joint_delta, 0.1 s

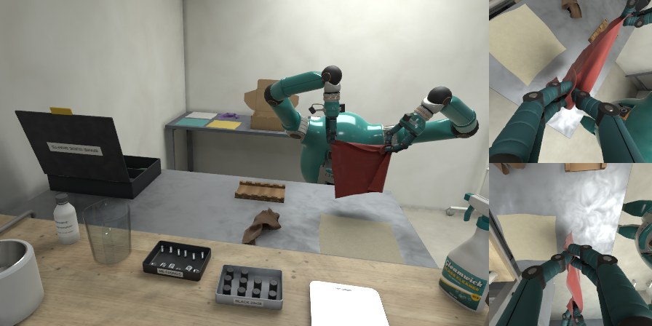R joints 154 59 -90 77 -51 101 54, 504 -101 290, 0 14 -99, -100 -1 0, 0, tips 0 -5 146, 12 5 148, -12 6 147. L joints 131 74 -65 90 -49 86 -83, 501 109 275, 2 -56 -83, -76 -55 35, 0, tips 0 5 146, 12 -5 147, -12 -5 147. Torso joints 369. Base. Camera 1698 -242 621, -92 -15 -36, -17 98 3

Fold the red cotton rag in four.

R500500500500499501500500t500510496i500492496m500493497 L468512528507510484408500t500493497i500506497m500506497 B500500500
